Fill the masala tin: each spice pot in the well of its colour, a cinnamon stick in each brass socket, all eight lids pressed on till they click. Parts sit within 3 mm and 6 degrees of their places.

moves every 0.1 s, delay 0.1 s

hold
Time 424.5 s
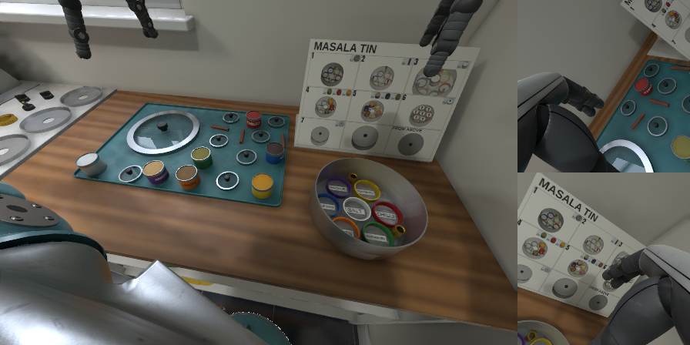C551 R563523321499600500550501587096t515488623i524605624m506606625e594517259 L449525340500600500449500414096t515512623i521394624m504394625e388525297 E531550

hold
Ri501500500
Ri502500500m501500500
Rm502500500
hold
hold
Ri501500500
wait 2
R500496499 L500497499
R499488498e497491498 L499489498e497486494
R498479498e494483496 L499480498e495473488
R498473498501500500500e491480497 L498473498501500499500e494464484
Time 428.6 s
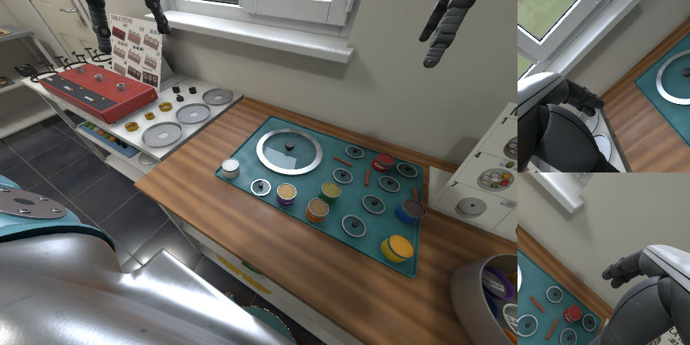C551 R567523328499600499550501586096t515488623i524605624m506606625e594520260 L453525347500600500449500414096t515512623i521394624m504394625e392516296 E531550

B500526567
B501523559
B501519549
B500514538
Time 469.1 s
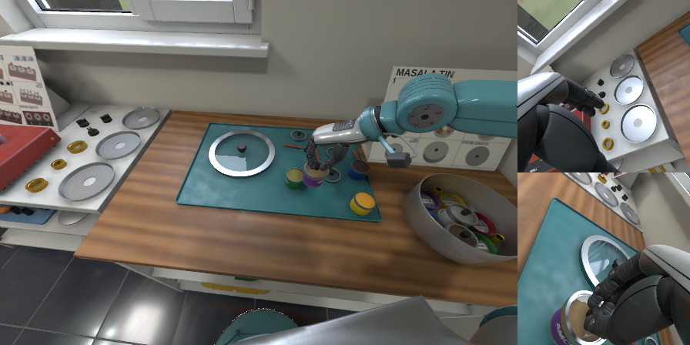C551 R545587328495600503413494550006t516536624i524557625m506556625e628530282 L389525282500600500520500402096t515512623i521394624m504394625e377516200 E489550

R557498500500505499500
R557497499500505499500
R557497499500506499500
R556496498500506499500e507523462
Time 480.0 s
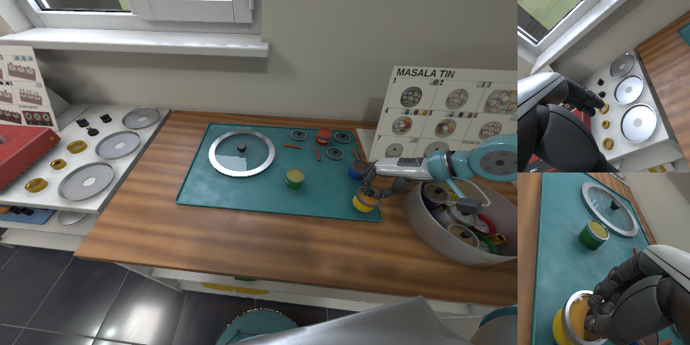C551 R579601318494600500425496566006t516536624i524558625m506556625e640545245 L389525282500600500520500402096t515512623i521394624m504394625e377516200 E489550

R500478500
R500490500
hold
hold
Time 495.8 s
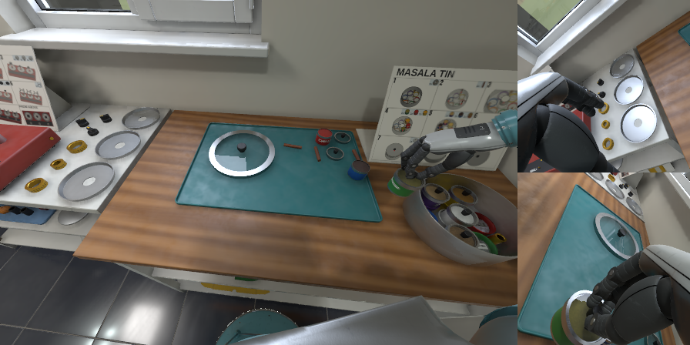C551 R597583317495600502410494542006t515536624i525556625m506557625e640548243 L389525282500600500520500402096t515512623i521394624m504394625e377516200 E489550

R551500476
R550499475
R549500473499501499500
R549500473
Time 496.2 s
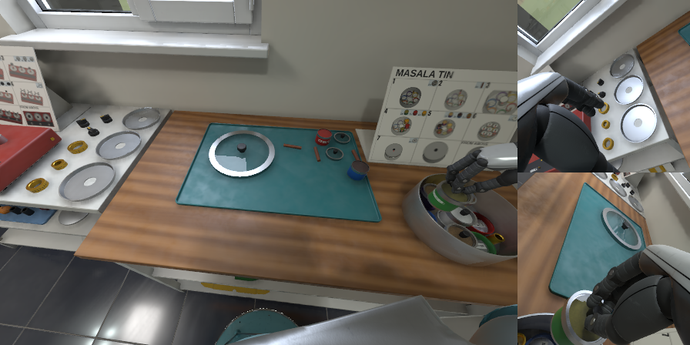C550 R618583307494600502410494542006t515536624i525556625m506557625e639553233 L389526282500600500520500402096t515512623i521394624m504394625e377516200 E489550

R548500472
R546501472e498503491
R543503475
R534506480e500497496
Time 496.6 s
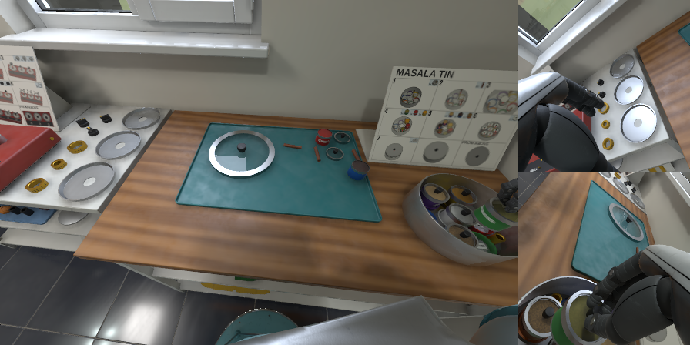C550 R637583296495600502410494543006t515536624i525556625m506557625e637554226 L389525282500600500520500402096t515512623i521394624m504394625e377516200 E489550

R524507486e501490495
R512505492e501492497
Re501495499
hold
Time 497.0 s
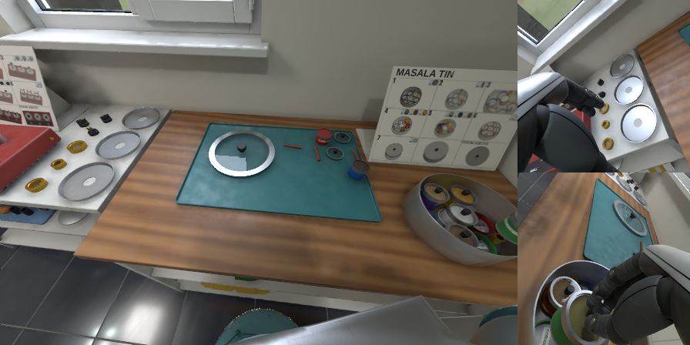C551 R645586291495600502410495543006t515536624i525556625m506557625e637553224 L389525282500600500520500402096t515512623i521394624m504394625e377516200 E489550

hold
hold
hold
R501513501
R501527502499500499500
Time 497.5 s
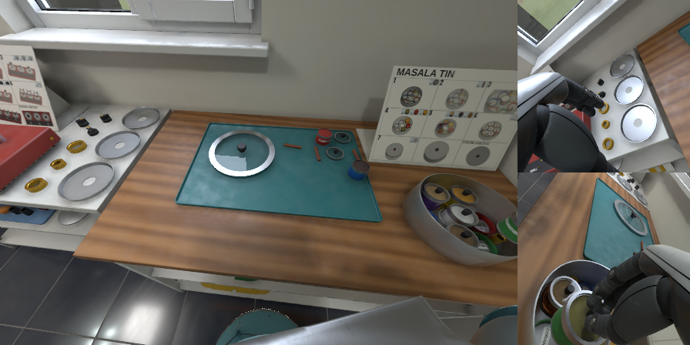C551 R645586291495600501410495543006t515536624i525556625m506557625e637552224 L389525282500600500520500402096t515512623i521394624m504394625e377516200 E489550

R501536501
R500537501499500499500
R500530500
R500522500e499508502
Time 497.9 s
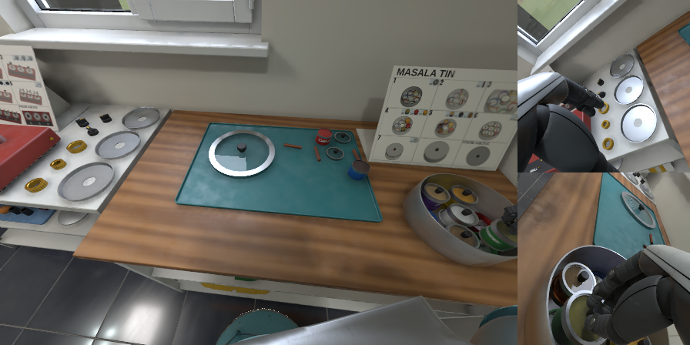C551 R646599291496600500410497543006t515536624i525556625m506557625e637554224 L389525282500600500520500402096t515512623i521394624m504394625e377516200 E489550

R500516500
R500512500
R500507499m500494497
hold
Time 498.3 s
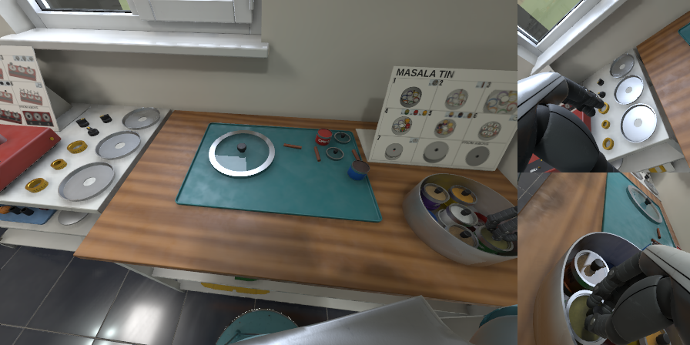C551 R646607292497600500410497543006t515536624i525556625m506557625e636556224 L389525282500600500520500402096t515512623i521394624m504394625e377516200 E489550

hold
R500501501
hold
Rt500506498i499497499m500498499
R500502501t499500500i500499500m500499500
Rt500499500i500501500m500501500
Rt500499500i500502500m500502500
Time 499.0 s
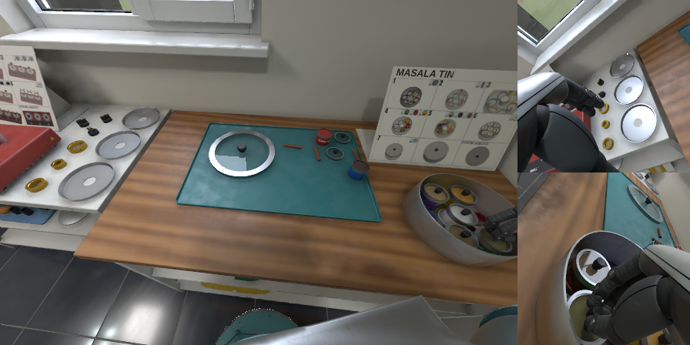C550 R646607292497600500410497543008t515534625i525557625m507557624e637557224 L389525282500600500520500402096t515512623i521394624m504394625e377516200 E489550

R500494500t500499500i500503500m500503500
R500483500t500498500i500503500m500504500
R498475503t500493500i500507500m500507501
R494474508t500494500i499506500
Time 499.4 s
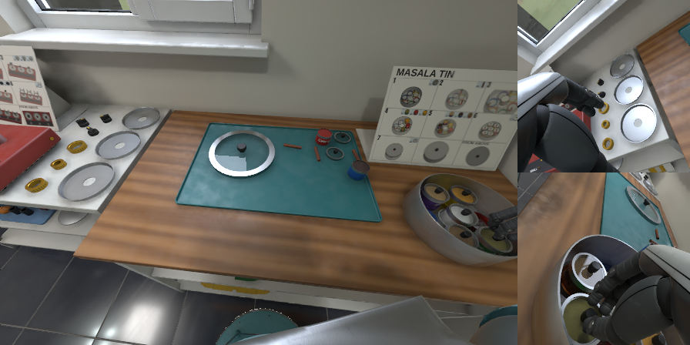C551 R645603292497600500410497543013t515533625i525560625m507560624e636556224 L389525282500600500520500402096t515512623i521394624m504394625e377516200 E489550

R486480518500501500500t500496500
R477487530
R471493538500502500500
R468497542501502501500e504497524
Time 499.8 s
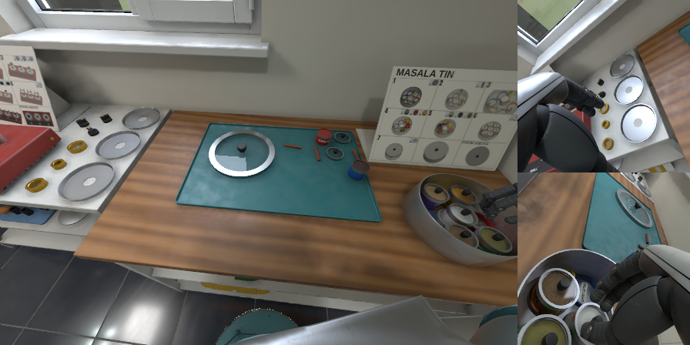C551 R638596301497600500410497544023t515528625i524565625m507565625e638553227 L389525282500600500520500402096t515512623i521394624m504394625e377516200 E489550

R467500543501502501500e504495528
R467501544501502500500e504491532
R466503543501502500500e502490532
R466503543501502500500
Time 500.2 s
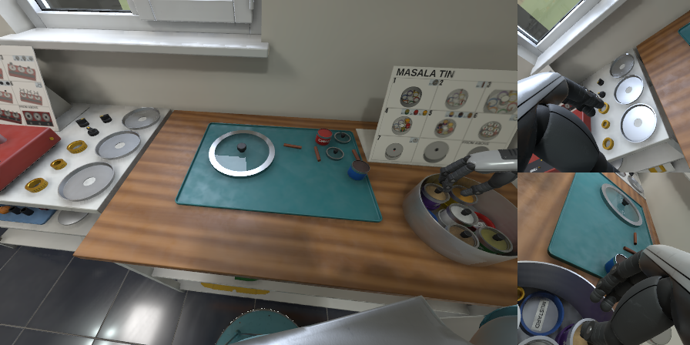C551 R625595318497600500412497547023t515528625i524565625m507565625e640550239 L389525282500600500520500402096t515512623i521394624m504394625e377516200 E489550

R466503543501502500500
R466505542501502500500
R465505542501502500500
R465504542501503500500
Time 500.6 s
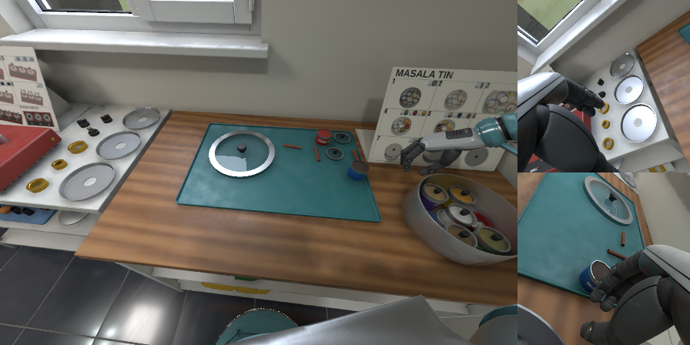C551 R610598336497600500413497549023t515528625i524566625m507565625e639544255 L389526283500600500520500402096t515512623i521394624m504394625e377517200 E489550

R464505541
R463506540502502500500
R462507540502503500500
R462506539
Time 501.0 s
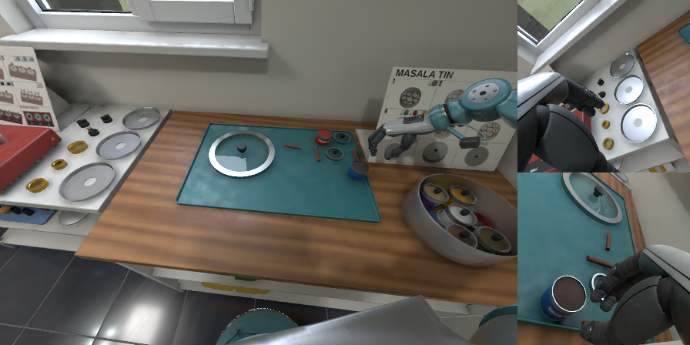C551 R595600353497600501415497552023t515528625i524566625m507565625e634537273 L389526283500600500520500402096t515512623i521394624m504394625e377517200 E489550

R462507538501502501500
R463509536501503501500
R469511531501503500500
R478512522
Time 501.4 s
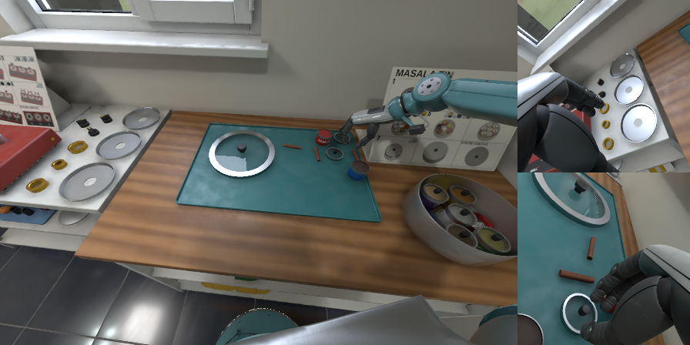C551 R579603368496600502417496555023t515528625i524566625m507565625e623535290 L389526283500600500520500402096t515512623i521394624m504394625e377516200 E489550

R487509513501501500500
R495505506
hold
R500500500
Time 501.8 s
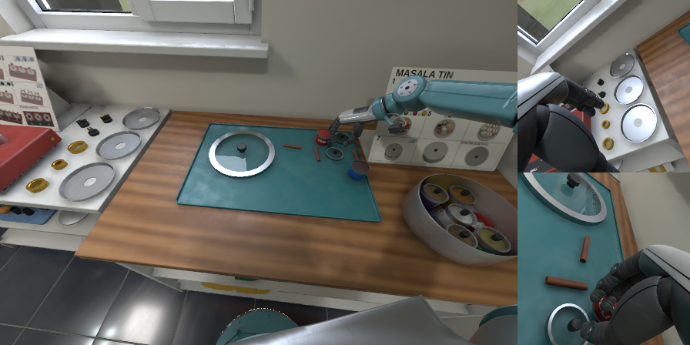C551 R575606373496600502417496556023t515528625i524566625m507565625e617537296 L389526283500600500520500402096t515512623i521394624m504394625e377517200 E489550

hold
R500501500
R500508500
R500516500
R500520500
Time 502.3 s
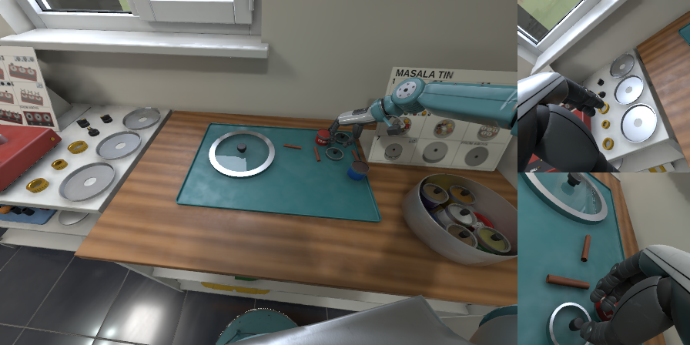C551 R575608373496600503417496556023t515528625i524566625m507565625e617537297 L389526283500600500520500402096t515512623i521394624m504394625e377517200 E489550

R500520500
R500516500
R500512500t500504500i500497500m500497500
R500507500t500506500i500495500m500495500
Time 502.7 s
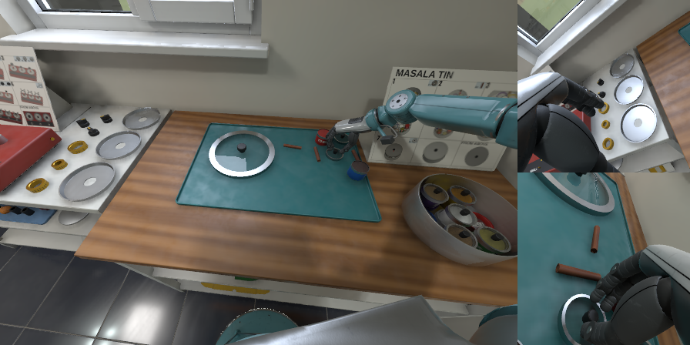C551 R575616373496600503417496556023t515528625i524565625m507565625e615541298 L389526283500600500520500402096t515512623i521394624m504394625e377517200 E489550

R500504500t500506500i500495500m500495500
Rt500505500i500495500m500495500
R500501500t500505500i500495500m500495500
Rt500505500i500495500m500495500
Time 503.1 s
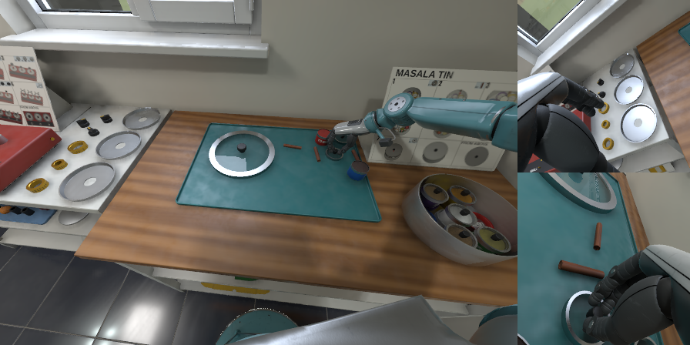C551 R575617373496600503417496556011t516534625i524560626m507560626e615543298 L389526283500600500520500402096t515512623i521394624m504394625e377517200 E489550

Rt500500499i500494500m500499500
Rt500504499i499498500m499498499
Rt500509497i499497498m499496497
Rt501514496i498496498m499494497
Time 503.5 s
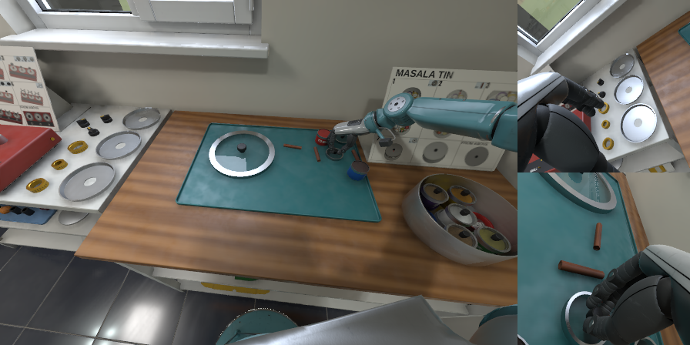C551 R575617373496600503417496556008t515534625i524556626m506558626e615543298 L389526283500600500520500402096t515512623i521394624m504394625e377517200 E489550

R500494500t501511497i499496498m500495498
R500481500
R502471496e508483494
R505469491e513482487
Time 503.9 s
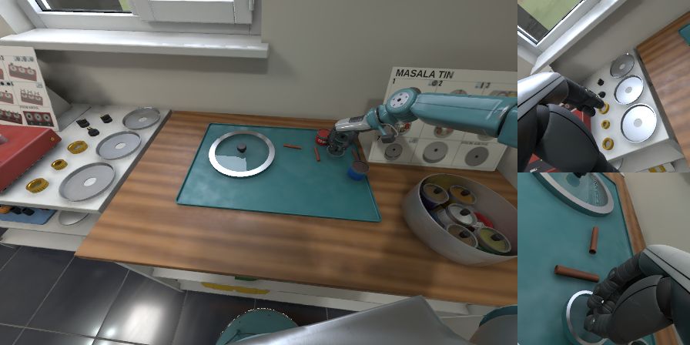C551 R575612373496600503417496556007t515536624i524557625m506558625e616541297 L389526283500600500520500402096t515512623i521394624m504394625e377517200 E489550

R509472481e519484480
R515475470500501500500
R518477462
R520479460t500512496i499495498m500494497
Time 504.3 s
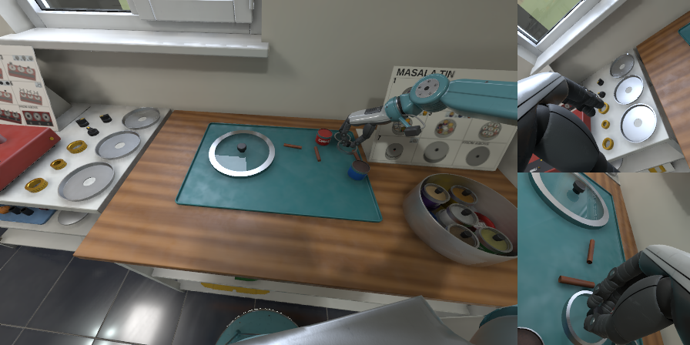C551 R579601363497600503418495557007t515536625i524557625m506558625e624534289 L389525282500600500520500402096t515512623i521394624m504394625e377516200 E489550

R518485464t501513496i499494498m500493497
R514494473499501500500
R508500483m499493497
Rt500511496i499495498m499494497
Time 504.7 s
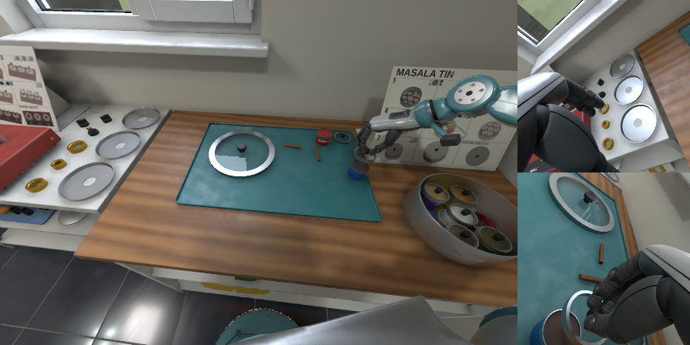C550 R586596350496600503418495558006t516536624i524557625m507558625e634536273 L389525282500600500520500402096t515512623i521394624m504394625e377516200 E489550

Rt500509497i499496498m499495498
hold
hold
R501510500
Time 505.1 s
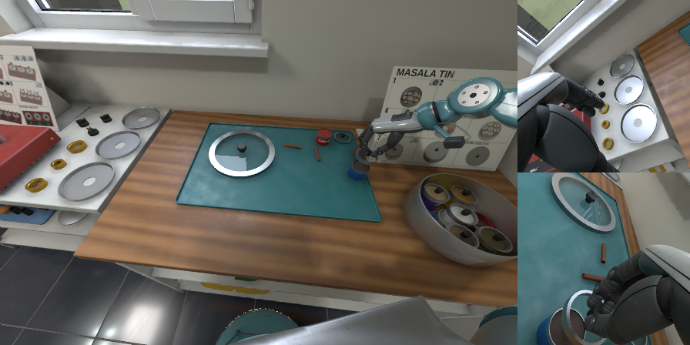C551 R586596349496600503418496558006t516536624i524557625m506558625e634537271 L389525282500600500520500402096t515512623i521394624m504394625e377516200 E489550

R501520499500500499500
R501523499
R500519500
R500516500
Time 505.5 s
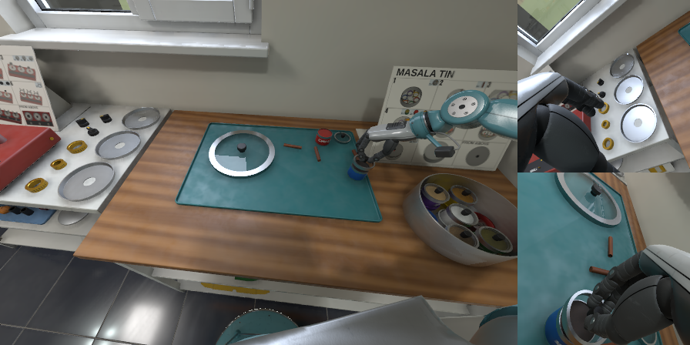C551 R587603349497600502418497558006t516536624i524557625m506558625e634537272 L389525282500600500520500402096t515512623i521394624m504394625e377516200 E489550

R500514500
R500513500501500500500
R500512500
R501511499t500511497
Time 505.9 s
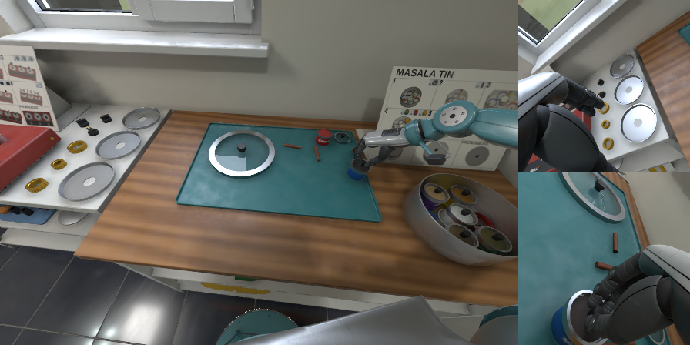C550 R587608349497600504418496558006t516536624i524556625m506557625e634538274 L389525282500600500520500402096t515512623i521394624m504394625e377516200 E489550

R501509500t501513496i499495499m500494498
R501500500t501514496
R501489500
R501473500i498494498m500493497
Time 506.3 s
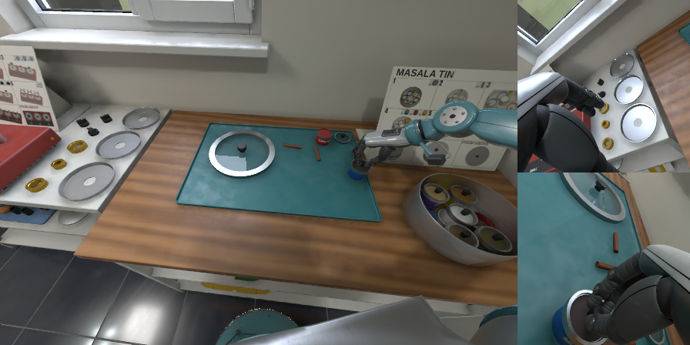C551 R587607349498600503418496557006t516537624i525557625m506558626e634538273 L389525282500600500520500402096t515512623i521394624m504394625e377516200 E489550

R500462500t500508497i498495498m500494497
R500464500
R500472500t500509497
R500484500t500512496
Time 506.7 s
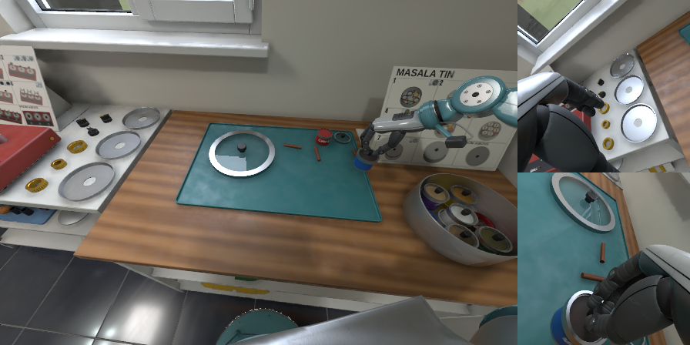C551 R587594349497600503418496557006t516536624i524556625m507557625e635537270 L389525282500600500520500402096t515512623i521394624m504394625e377516200 E489550

Rt501513496i499495498m499494497
Rt501514496i499494498m499493497
hold
hold
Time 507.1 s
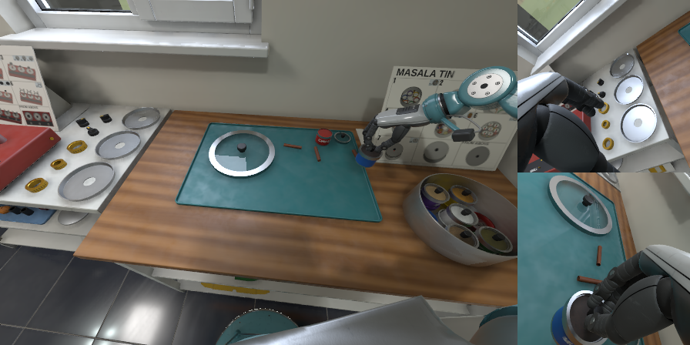C551 R587591349497600503418496557006t516536624i524557625m506557625e635537270 L389525282500600500520500402096t515512623i521394624m504394625e377516200 E489550

hold
R504490495
R510482488
R520481476500501500500
R528487467
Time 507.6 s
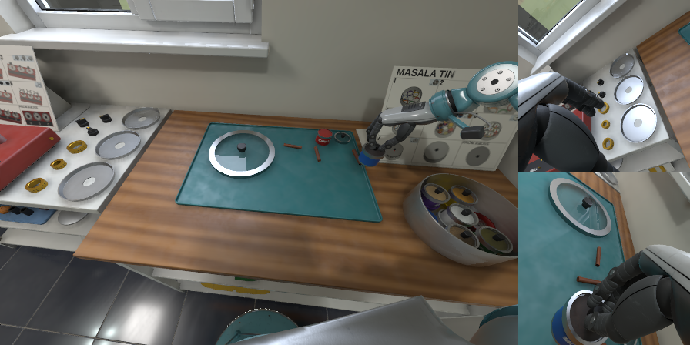C551 R589588347497600503418496557006t516537624i524557625m506558625e636537267 L389525282500600500520500402096t515512623i521394624m504394625e377516200 E489550

R533493460
R535496458e505525456
R536497458499501500500
R535498458
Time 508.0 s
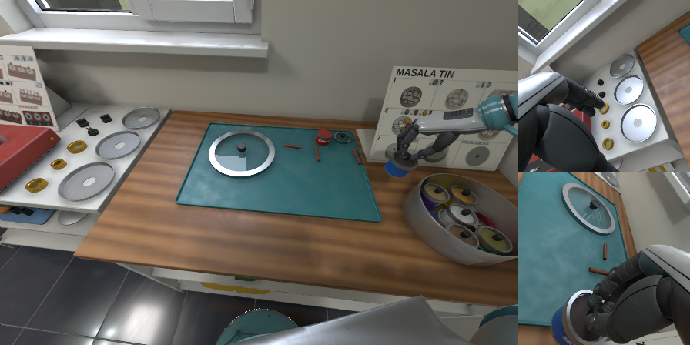C551 R601584332498600504419496558006t516537624i524557625m506558625e640546250 L389525282500600500520500402096t515512623i521394624m504394625e377516200 E489550

R535500459499501500500
R533502462
R526506470
R517509480499500500500
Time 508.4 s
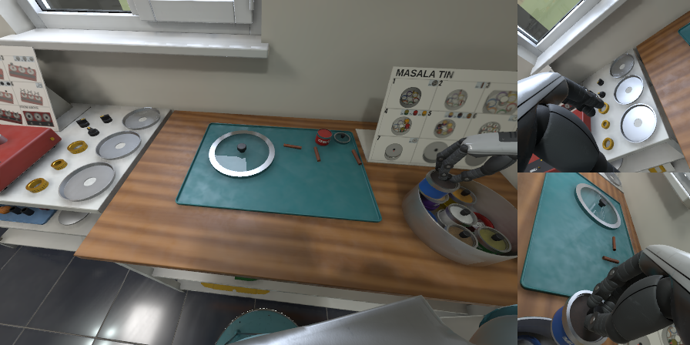C551 R616584315497600504420495559006t516537624i524557625m506558625e639554233 L389526282500600500520500402096t515512623i521394624m504394625e377516200 E489550

R508507490e497507491
hold
hold
hold
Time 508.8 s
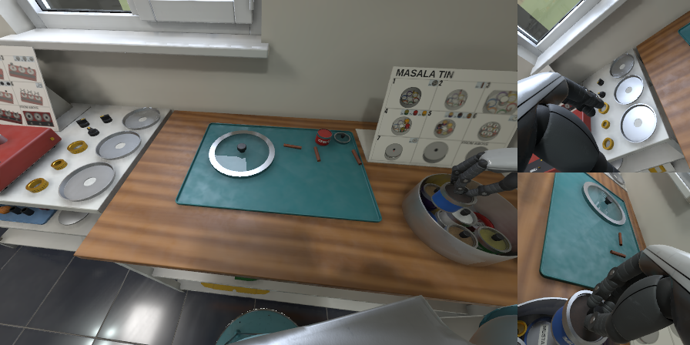C551 R620586310497600503420496560006t516537624i524557625m506558625e637557228 L389525282500600500520500402096t515512623i521394624m504394625e377516200 E489550

Rt500512496
R500502500
R500513501499500500500
R500525501498500500500
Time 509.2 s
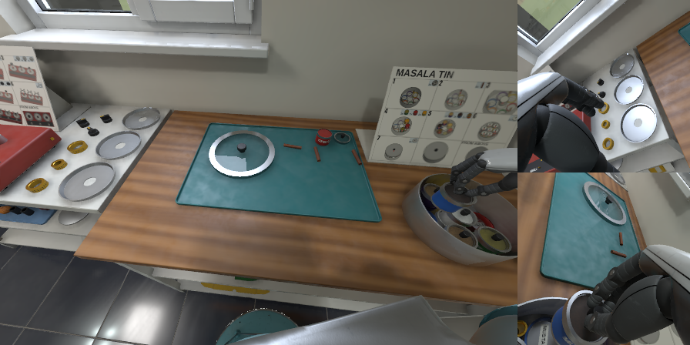C551 R620587310497600503420496559006t516537624i524557625m506558625e637557229 L389525282500600500520500402096t515512623i521394624m504394625e377516200 E489550

R500534500
R501537499e498506497
R501531499e497509497
R500521500e498507499
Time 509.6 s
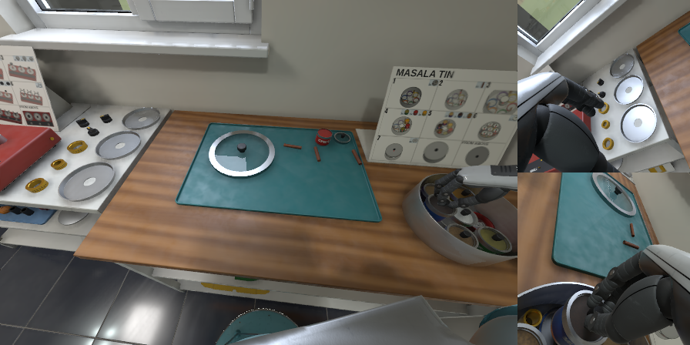C551 R620601309497600501420497559006t516537624i524557625m506558625e637558228 L389525282500600500520500402096t515512623i521394624m504394625e377516200 E489550

R499515500e499503499
R500513500
R500507500
R500502500
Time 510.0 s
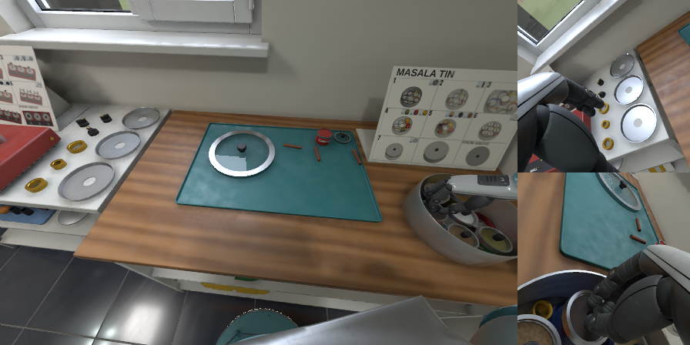C551 R620607309497600501420497560006t516537625i524557625m506557625e636559227 L389525282500600500520500402096t515512623i521394624m504394625e377516200 E489550

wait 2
R501502501t499509497i499495498m500495498
Rt500503499i500498499m500498499
Rt500499500i500501500m500501500
R500500500t500499500i500502500m500502500
R500488500t500498500i500502500m500502500
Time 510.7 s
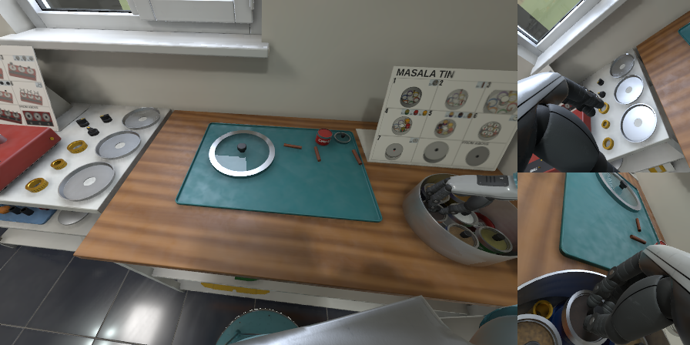C550 R620607310497600501420497560007t516535625i525557625m506558625e636560227 L389525282500600500520500402096t515512623i521394624m504394625e377516200 E489550

R500476502500501500500t500498500i500503500m500503500
R497472507500503500500t500495500i500506500m500505500
R492477515500506500500t499494500i499507500m500506500
R485486529500510500500
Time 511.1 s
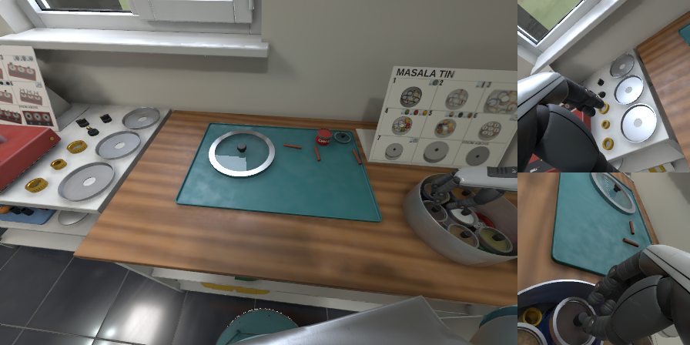C550 R620600311497600502421497561013t516533625i525561625m506561625e637558228 L389525282500600500520500402096t515512623i521394624m504394625e377516200 E489550

R479494543500514500500e506489530
R475501549500516500500e505487537
R474504552501516500500
R475506552502516500500m501500500
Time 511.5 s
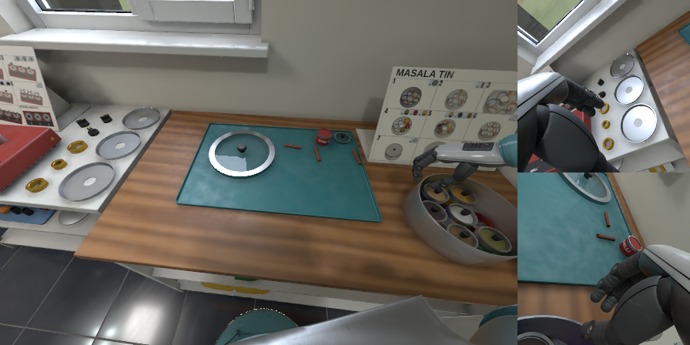C551 R612597326498600501433498574023t515528625i524566625m506565625e639553239 L389525282500600500520500402096t515512623i521394624m504394625e377516200 E489550

R476507552502516500500
R477507553501516500500
R478507554501516500500
R479506555502516500500e481482554
